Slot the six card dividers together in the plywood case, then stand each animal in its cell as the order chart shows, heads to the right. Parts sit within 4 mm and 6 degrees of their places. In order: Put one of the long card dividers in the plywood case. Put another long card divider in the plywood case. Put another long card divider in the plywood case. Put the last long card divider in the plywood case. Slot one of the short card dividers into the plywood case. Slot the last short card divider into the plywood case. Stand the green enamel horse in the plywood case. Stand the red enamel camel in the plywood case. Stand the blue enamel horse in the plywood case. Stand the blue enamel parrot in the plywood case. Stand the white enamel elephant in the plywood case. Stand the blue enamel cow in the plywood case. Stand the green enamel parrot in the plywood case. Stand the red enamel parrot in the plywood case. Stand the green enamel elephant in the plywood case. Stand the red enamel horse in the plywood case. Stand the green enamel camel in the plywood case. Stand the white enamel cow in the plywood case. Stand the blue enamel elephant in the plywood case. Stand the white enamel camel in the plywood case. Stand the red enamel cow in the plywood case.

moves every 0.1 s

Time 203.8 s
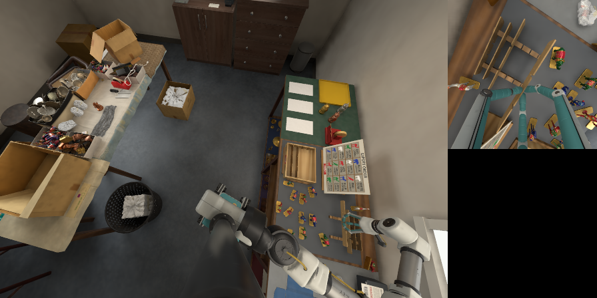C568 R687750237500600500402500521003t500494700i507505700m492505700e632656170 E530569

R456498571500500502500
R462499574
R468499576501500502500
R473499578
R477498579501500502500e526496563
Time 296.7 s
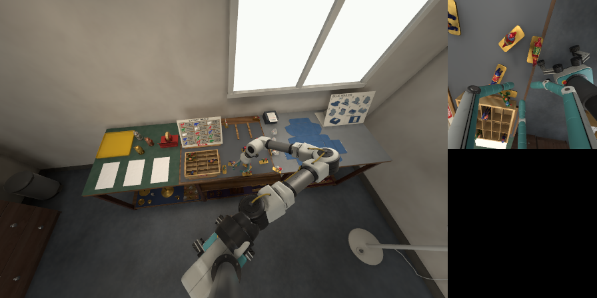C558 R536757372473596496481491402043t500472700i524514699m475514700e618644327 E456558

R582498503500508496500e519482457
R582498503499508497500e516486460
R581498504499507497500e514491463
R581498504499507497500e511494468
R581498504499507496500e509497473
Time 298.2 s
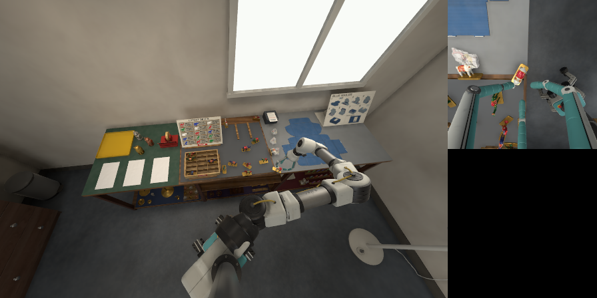C558 R614756377481598499463492408043t500472700i524514699m475514700e628639299 E456558

hold
hold
R498499501
hold
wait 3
Rt500492500i495497501m505497501
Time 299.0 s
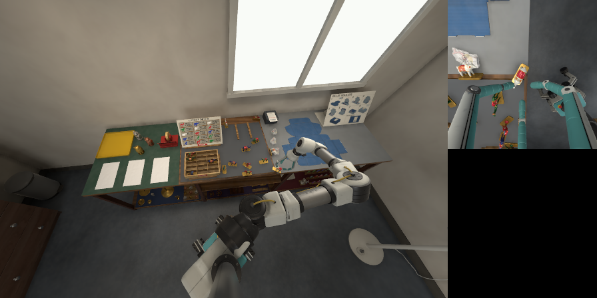C558 R614757377481598499462492408043t500472700i524514699m475514700e628639299 E456558

hold
Rt500492501i495497501m506497501
Rt500492500i494496500m507497500
Rt500492500i493496499m508496499
Rt500493499i493496499
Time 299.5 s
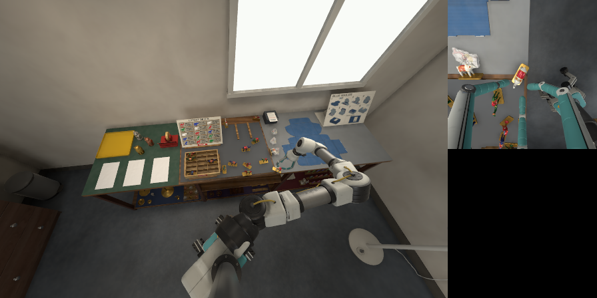C558 R614757377481598499462492408039t500458700i516509700m485509700e628639299 E456558

Rt500495499
hold
hold
hold
R497510501497499500500
R496522502494497501500
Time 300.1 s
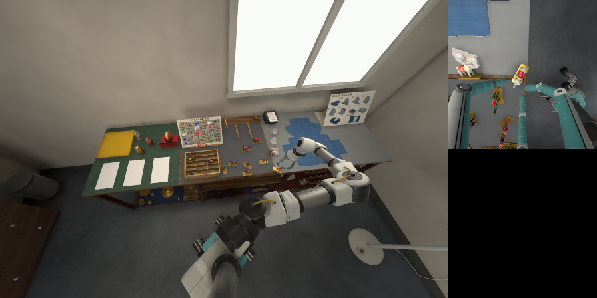C558 R614757377481598498463491408036t500453699i511506699m488507700e628639300 E456558

R494530502
R494530501
R496522501499500500500
R497514501
R499506502
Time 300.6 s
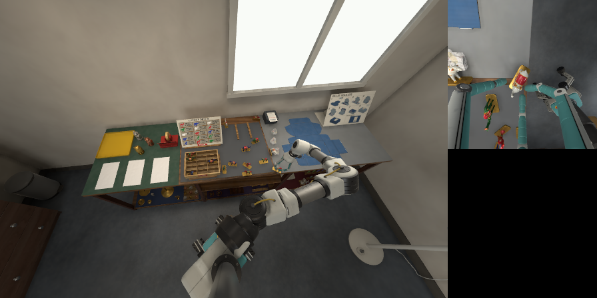C558 R612769378480598493465486407036t500453699i511506699m488507700e626645308 E456558

hold
R499499500
hold
hold
Rt500508501i494497500m506496500
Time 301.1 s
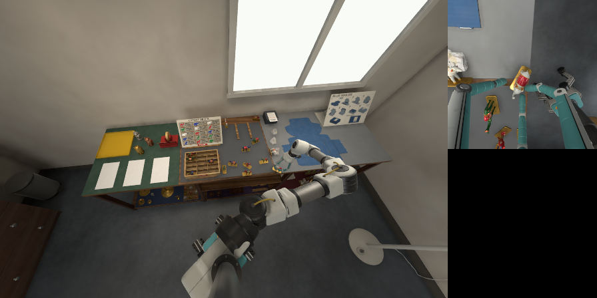C558 R612770378480598493465486407036t500453699i511506699m488507700e626645309 E456558

Rt500504502
Rt500504502
Rt500505502i496497500m502499500
Rt500507501i496497500
Rt500508500i496497499
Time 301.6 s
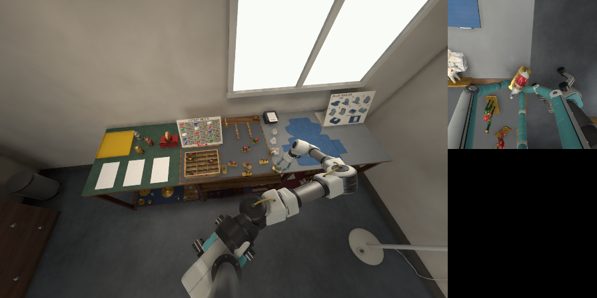C558 R612770378480598493465486407020t500464702i505503700m493503700e626645309 E456558

Rt500509500
Rt500509500i500500499
Rt500509500
Rt500509499i501501499
Ri501499498
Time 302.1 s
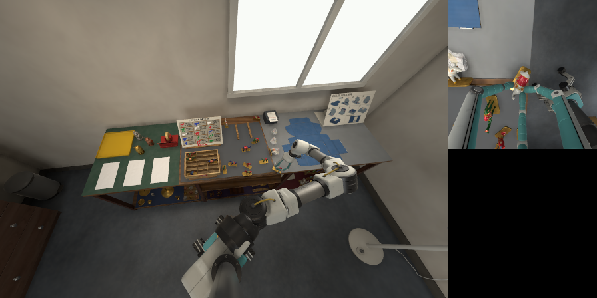C558 R612769378480598493465486407016t500473702i506506700m494504700e626645309 E456558

Ri500496498m502499499
Ri499493498
R499498499i497490498m502497498
R499493499i497489499m502497498
R499486499e501501498
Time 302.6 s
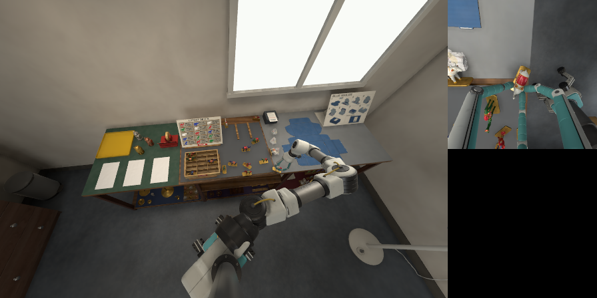C558 R612769378480598493465486407016t500472702i508504700m495502699e626645309 E456558

R499476499e502497493
R499467499
R499464499
R499467499
R498478499
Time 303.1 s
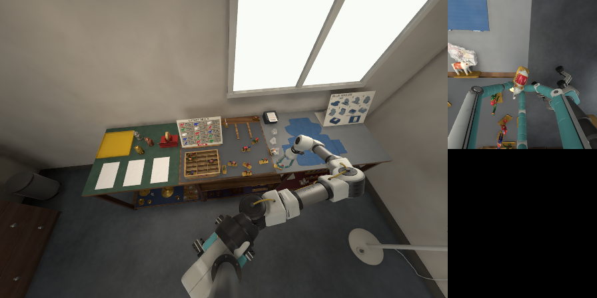C558 R612756378480598493465486407016t500472702i509503701m495502698e627641304 E456558

R499488499
hold
hold
hold
R490487500500499500500
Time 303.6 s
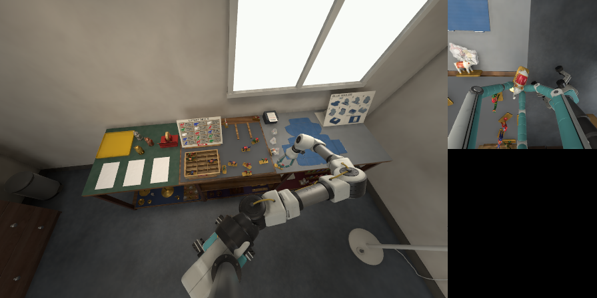C558 R612755378480598493465486407016t500472702i509503701m495502698e627639303 E456558

R478477501500498500500
R457474503500492499500
R439479505500485498500e494497518
R427488507500474498500
R425494507501466498500
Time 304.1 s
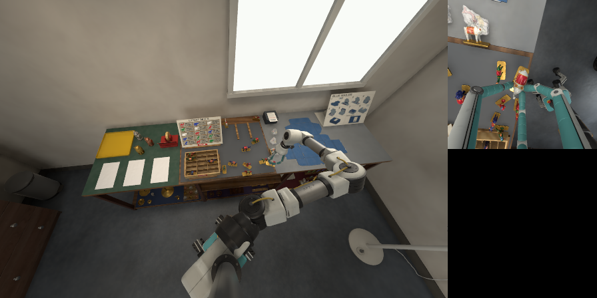C558 R591747380484598489485487402016t500472702i509503701m495502698e625636307 E456558

R430497507501461497500
R435498505502459497500
R439498505502458498500
R441499504502458498500
R441499503503458498500e480521540
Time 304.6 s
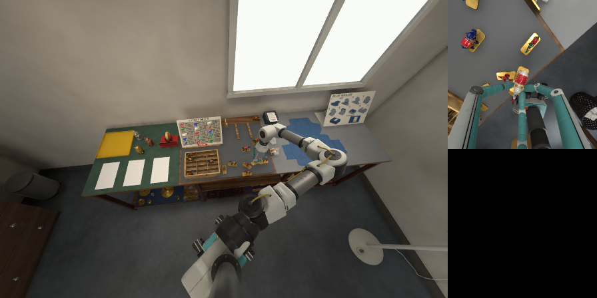C558 R564747382496599486545489411016t500472702i509503701m495502698e619640324 E456558

R441499503503458499500e479523538
R441498503504458499500
R442498503504458499500
R442498503504458500500
R442498502504458500500
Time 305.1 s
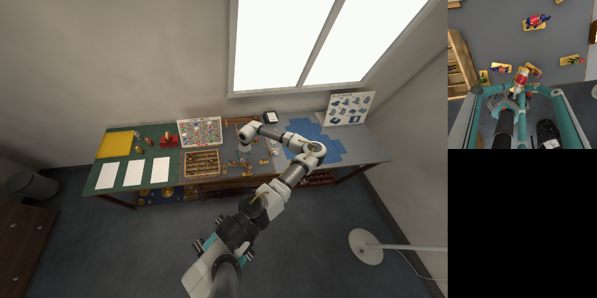C558 R540747384505600492589491455016t500472702i509503701m495502698e609650340 E456558

R443498502503458501500
R443498502504458501500
R444499502504458502500
R444498502504458502500
R444498502503458502500
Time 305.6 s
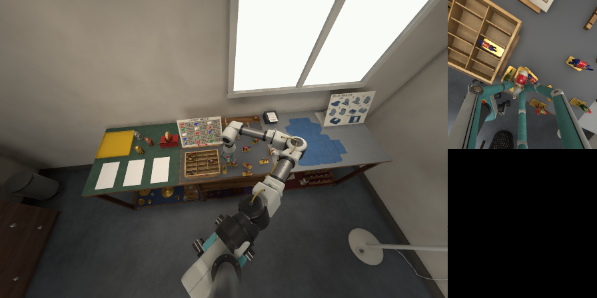C558 R516747385506600501598494516016t500472702i509503701m495502698e595659353 E456558

R444498502503458503500e465514523
R444499502502458503500
R445498503502458503500
R445498503502457504500
R445499503502457504500
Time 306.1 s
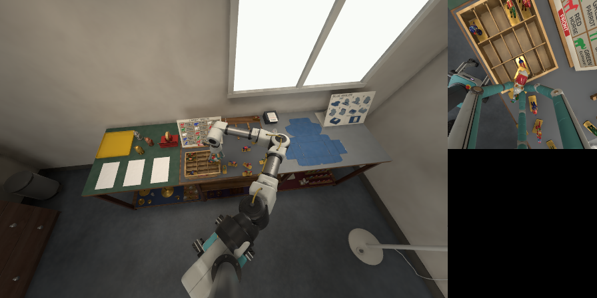C558 R491747387500600505569497572016t500472702i509503701m495502698e579665363 E456558

R445499503501457504500
R444498504500458504500
R438498505500459504500
R432499505500461504500
R428501505500467503500e437508513
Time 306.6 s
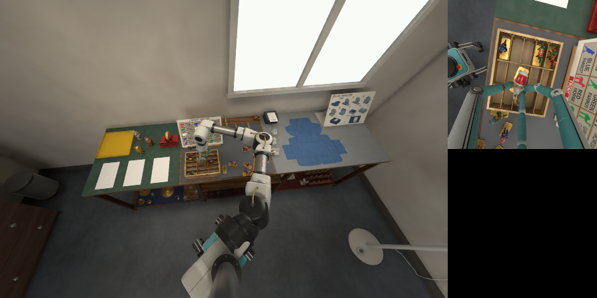C558 R464747389492600502515499599016t500472702i509503701m495502698e560670369 E456558

R429504505500475502500e437509509
R443510504500485502500e447509505
R461515501500492501500
R481512500
R493506499501499501500
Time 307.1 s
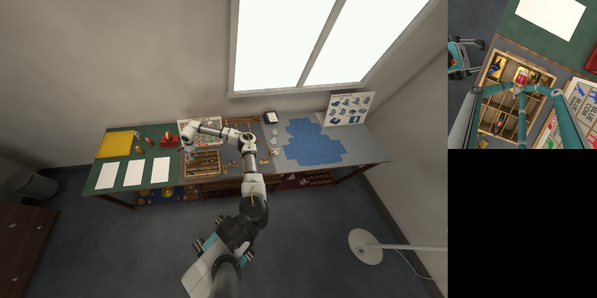C558 R445752391491600499497500600016t500472702i509503701m495502698e539674371 E456558

hold
hold
hold
hold
hold
R501498498
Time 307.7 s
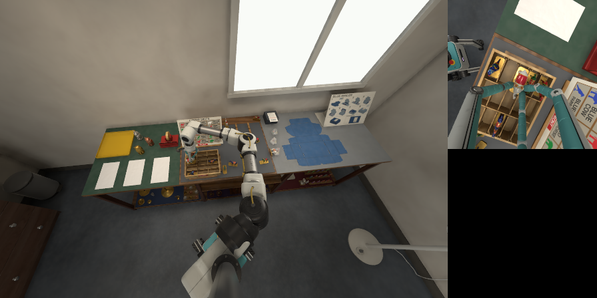C558 R445752391490599500497500600016t500472702i509503701m495502698e539674371 E456558

hold
R501498498
hold
hold
R501503499499501501500
R502508499499501502500
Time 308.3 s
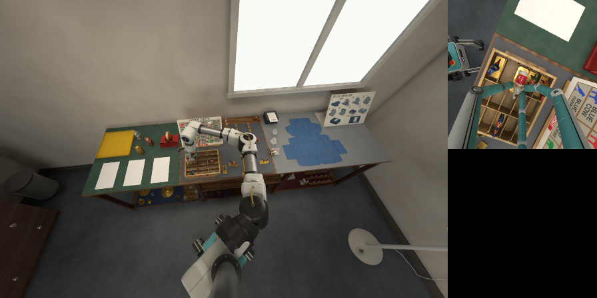C558 R446753391489599499497500600016t500472702i509503701m495502698e540674371 E456558

R502517499499501502500
R501523499499501503500
R500528499
R500529499
R500524498
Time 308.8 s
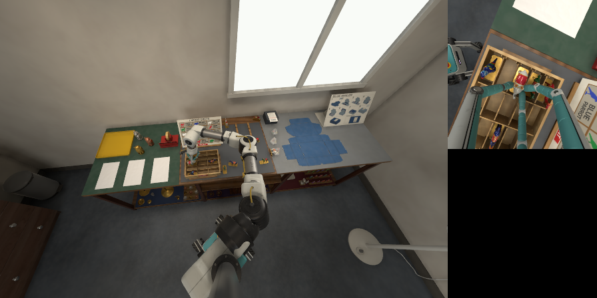C558 R446764391487599498498502600016t500472702i509503701m495502698e541679370 E456558

R500517498
R500508498
hold
hold
R500500498t500505499i497500499m499501501
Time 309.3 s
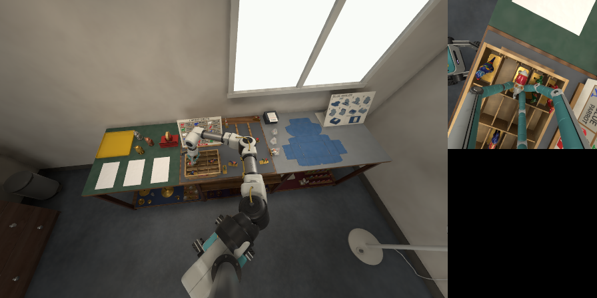C558 R446768391486599498498501600016t500472702i509503701m495502698e541681370 E456558

Rt500502500i499500500
R500499499t500499500i501500500m499500500
R500497500t500498500i502499500
R500494501t500497500i503500500m499500499
R501489500t500497500i503500500m498501500
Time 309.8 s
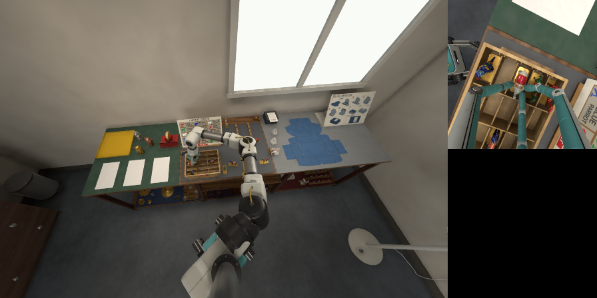C558 R446767391486599498498501600020t500469702i511505701m494503698e541681370 E456558

R509480498500502500500t500495499i506503499m493504500
R520473495500506499500t500494498i513508499m485509501
R538473492500518498500t500492498i516511499m481512501
R552479488500531497500i513509500m484510501
R561487486500542496500t500499499i507505500
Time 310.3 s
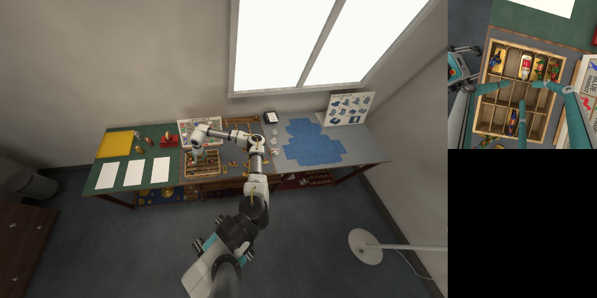C558 R459758389489599502522501597055t500460700i528516700m473515700e552676370 E456558

R563493485499547496500t500503499m496502500
R562496485498549496500t500505500
R561498486497550496500t500504500
R561499486496550496500t500503500
R561499487496550496500
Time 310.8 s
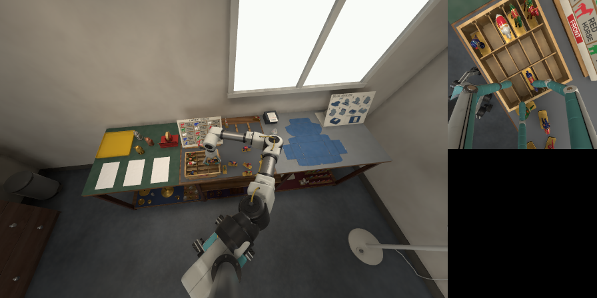C558 R487757384496600504582501557054t500466700i529517700m471516700e573671365 E456558

R563499487495548497500
R562498487496545498500
R555498488497533499500
R544498489498520499500
R527498493
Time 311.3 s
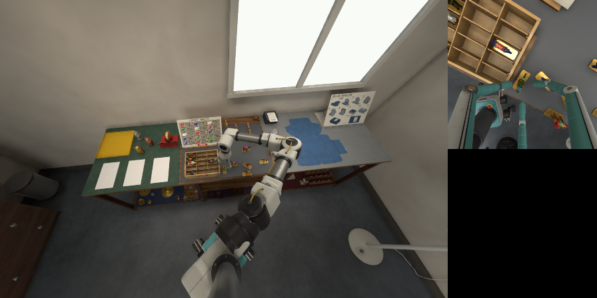C558 R510757380500600500600500509054t500466700i529517700m471516700e592663356 E456558

hold
hold
hold
Rt500490500i492496500m507496500
Ri494497501m506497501
Rt500491500i494496501m506497501
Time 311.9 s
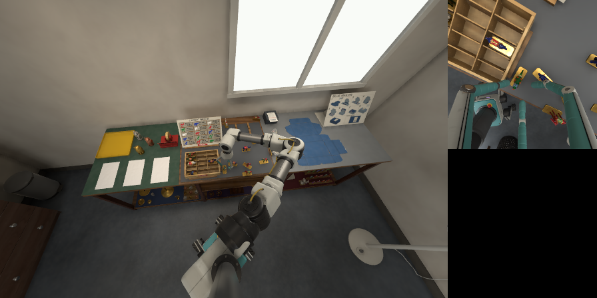C558 R512757379500600500600500508052t500459700i524514700m476514700e594661354 E456558

R500499499i493496500m506496501
Ri492495499m507496500
Ri492495499m508495499
Ri493496499m508496499
hold
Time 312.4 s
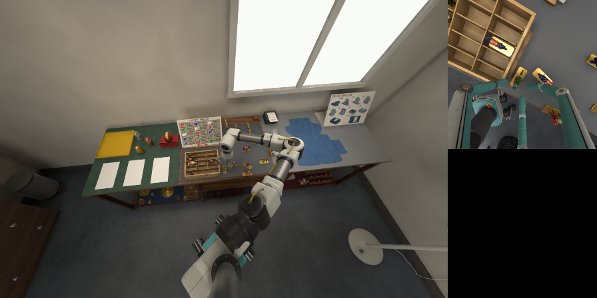C558 R512757379500600500600500508038t500456700i514508700m486508700e594661354 E456558

hold
hold
hold
R500511498500501500500
R499523498
R499532498
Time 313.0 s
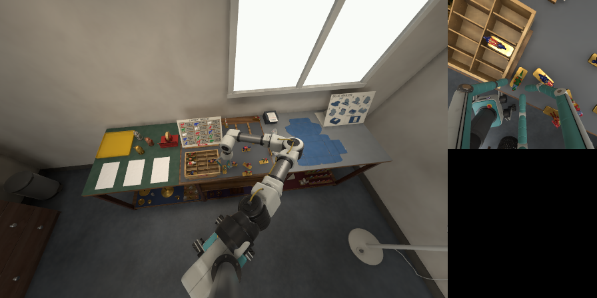C558 R512760379500600500600500507034t500456700i512506699m489507700e593662355 E456558

R499532498
R498524498
R497516498
R497507499
Rt500497500
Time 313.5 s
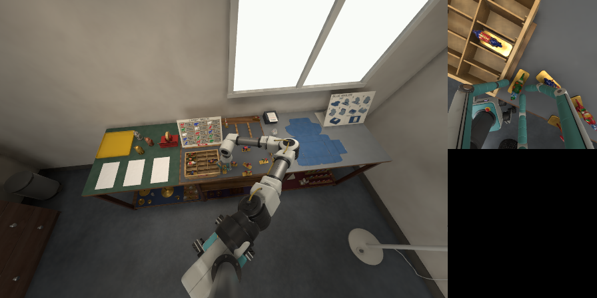C558 R511770379500600500600500507032t500459699i512506699m489507700e591666356 E456558

Rt500493501
Rt500489501
R498498498t500488501
Rt500496500i495497500m505497500
Rt500505501
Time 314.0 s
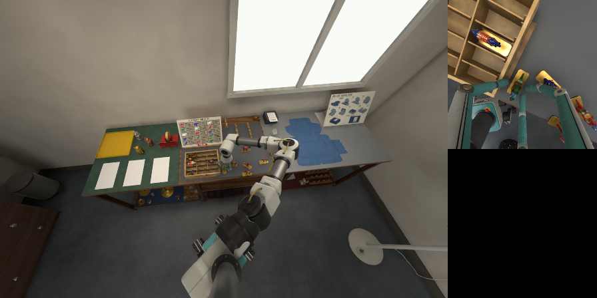C558 R511771379500600500600500507032t500457700i511506699m490506700e590666356 E456558

Ri495497500m505497500
hold
hold
hold
hold
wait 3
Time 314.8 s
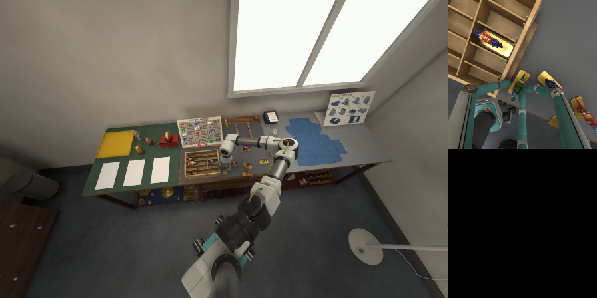C558 R511771379500600500600500507021t500462701i506503699m494503700e590666356 E456558

R500493499
R500487499
R500475499
R500467499
R500464499
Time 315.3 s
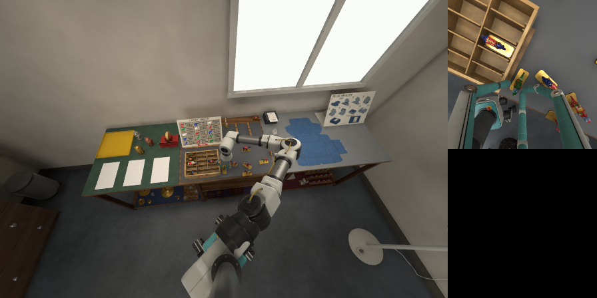C558 R511762379500600500600500507021t500462701i506503699m494503700e592664355 E456558

R500468498
R499478498
hold
hold
R500498499
hold
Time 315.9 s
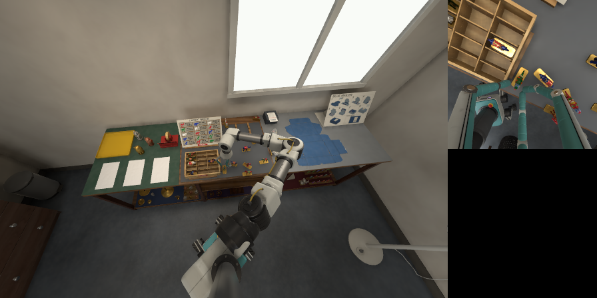C558 R511756379500600500600500507021t500462701i506503699m494503700e593662354 E456558

Rt500494499i505503500m495503500
hold
Rt500494499m495503500
hold
hold
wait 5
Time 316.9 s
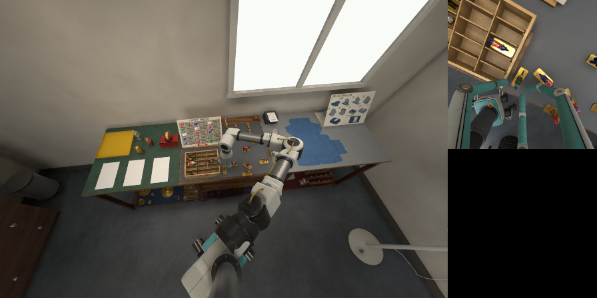C558 R511756379500600500600500507034t500455699i511506700m489507700e593662354 E456558

R501512499
R503525499
R503535499
R501534499
R498527498
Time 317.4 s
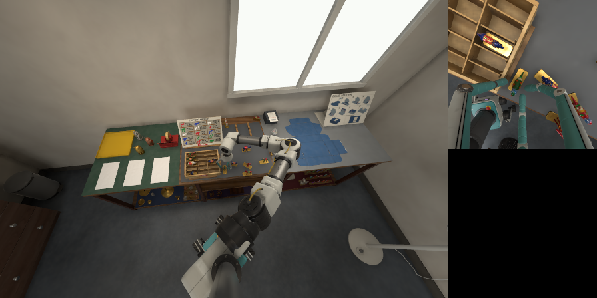C558 R511767379500600499600500507034t500455699i511506700m489507700e592664355 E456558

R496517498500500500500e493505504
R497508498e495501503
Rt500496501
Rt500492501
Rt500490501
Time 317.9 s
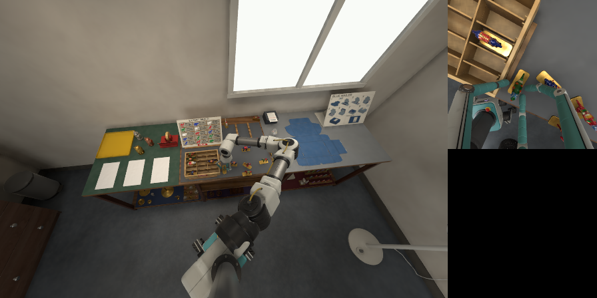C558 R511771379500600499600500507032t500459699i511506700m489507700e590665356 E456558

Rt500488501
Rt500496501i494497500m506497500
Rt500504502
Rm505497500
hold
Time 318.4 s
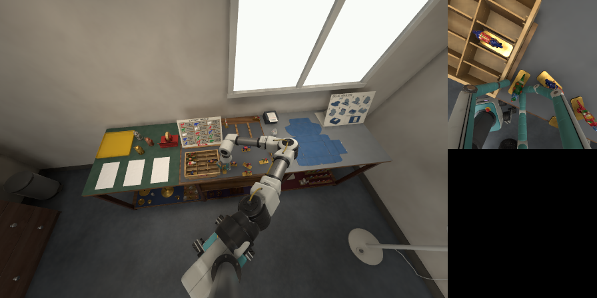C558 R510771379500600499600500507022t500461701i506503700m494504700e590666356 E456558

Rt500502500
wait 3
Ri499499499
hold
Ri499500500
hold
hold
R500493499
R500486499
R499475499
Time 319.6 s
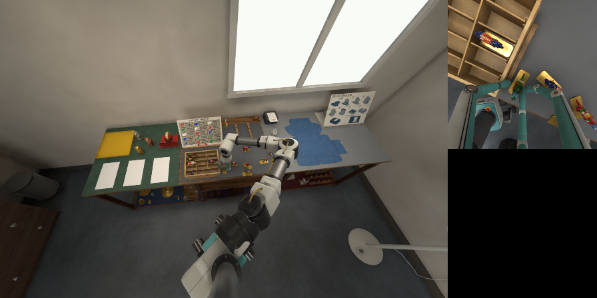C558 R511769379500600499600500507021t500463701i506503700m494504700e590665356 E456558

R499467499
R500465499
R500468498
R500478498
hold
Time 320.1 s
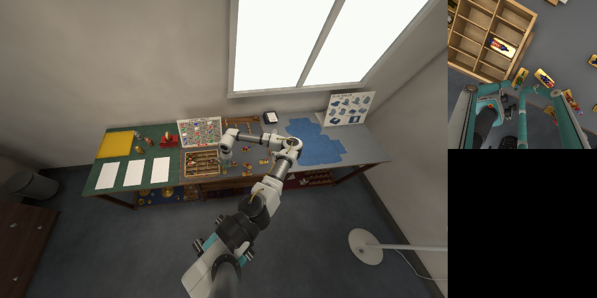C558 R510756379500600499600500507021t500463701i506503700m494504700e593662355 E456558

hold
hold
Rt500495499i505503500m495503500
hold
Rt500495499i505503500
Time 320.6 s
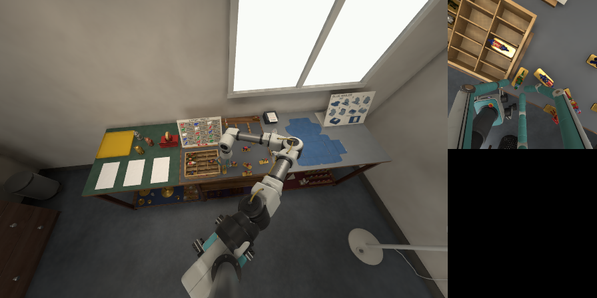C558 R510756379500600499600500507031t500458700i510506700m490506700e593662355 E456558

Rt500496499
hold
hold
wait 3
R501512499500500499500
R502525499
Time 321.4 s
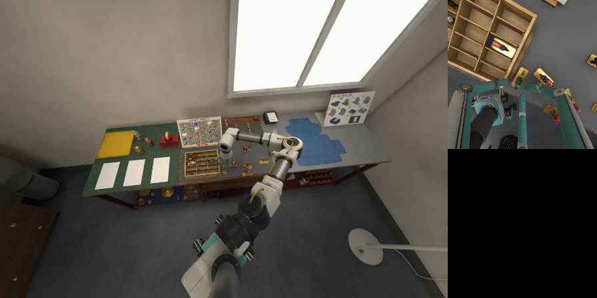C558 R510757379500600499600500507034t500455699i511507700m489507700e593662355 E456558

R503535499
R502535499
R499527498
R496518498
hold
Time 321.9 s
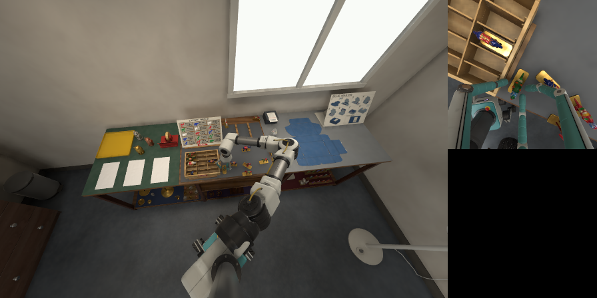C558 R511770379501600499600499507032t500458699i511507700m489507700e590666356 E456558

R497503498t500496501
Rt500492501
Rt500490501
Rt500488501
Rt500495501i494497500m506497500
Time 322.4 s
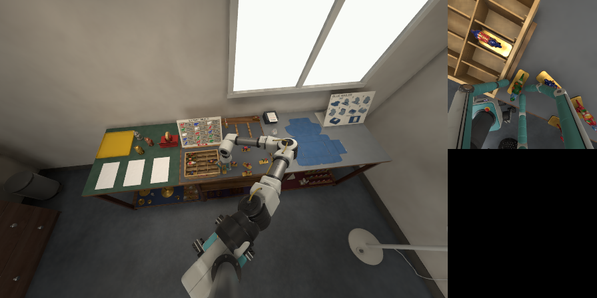C558 R511771379501600499600499507032t500458699i511507700m489507700e589666357 E456558

Rt500504502
hold
Rm502499499
Rt500502500
Rt500502500
hold
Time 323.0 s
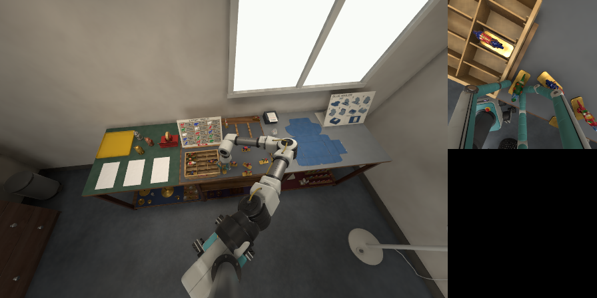C558 R510771379501600499600499507020t500464701i506504700m494504700e589667357 E456558

hold
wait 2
R500493499
R500486499
R500475498
R500468498m501499500
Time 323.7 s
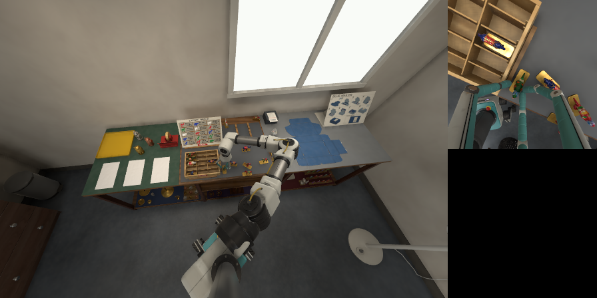C558 R510766379501600499600499507020t500465701i506504700m494504700e590665356 E456558

R500465498
R500467499
R500478498
hold
R500496499
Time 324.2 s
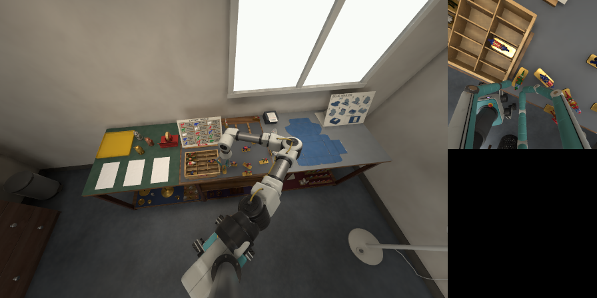C558 R510756379501600499600499507020t500465701i506504700m494503700e592662355 E456558

hold
hold
Rt500495499i505502500m495503500
hold
Rt500495499i505503500m495503500
Rt500494499
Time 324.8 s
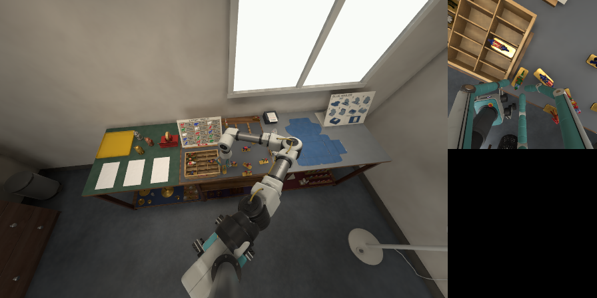C558 R510756379501600499600499507031t500459700i511506700m489506700e592662355 E456558

hold
hold
hold
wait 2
R501512499
R503525499
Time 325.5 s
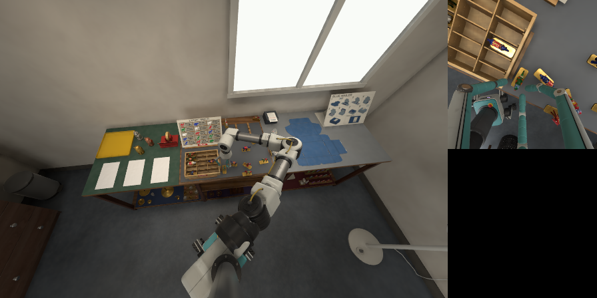C558 R510758379501600499600499507035t500455699i511507700m489507700e592662355 E456558

R503535499500500499500
R502535499
R498527498
R497518498
R496508498
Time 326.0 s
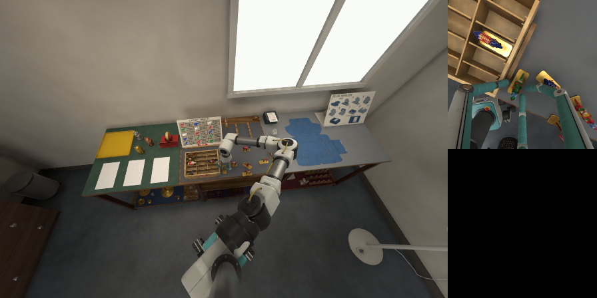C558 R511770379502600499600498507032t500459699i511507700m489507700e589666357 E456558

Rt500495501
Rt500492501
Rt500489501
Rt500488501
Rt500497501i494496500m506497500
